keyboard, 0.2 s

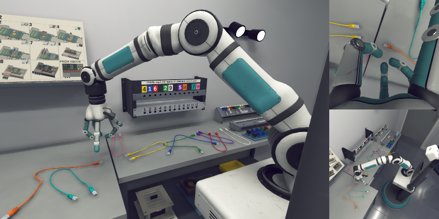R -249 308 649, 3 100 4, -99 3 13, 22, tips 0 -19 133, 113 -36 129, 11 15 132, -11 16 133, -111 -36 131. Base. Camera 1308, 0 27 96, 100 -2 0

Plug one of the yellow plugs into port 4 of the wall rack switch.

> d9 f1 w7 i1 q13 x1
